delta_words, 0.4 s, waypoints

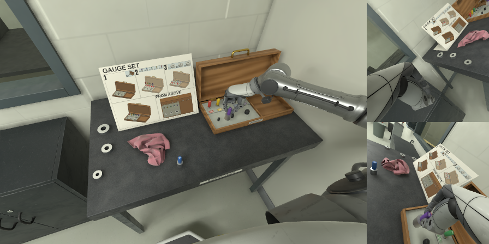R 206 541 520, -4 100 0, -91 -4 42, 3, tips 16 36 134, 18 62 135, 7 48 68, -11 46 60. L -569 480 156, 1 100 3, -12 4 -99, 0, tips 17 -39 135, 17 -61 136, 7 -47 80, -11 -44 71. Base. Head -18 50. Camera 670, 0 77 64, 100 0 0

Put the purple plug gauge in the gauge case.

R right 79 up 2 away 84 cw 27 tipright 1 close 3t502517495i502484494m500499500r500500500 Lt500500500i500500500m500500500r500500500 B500500500
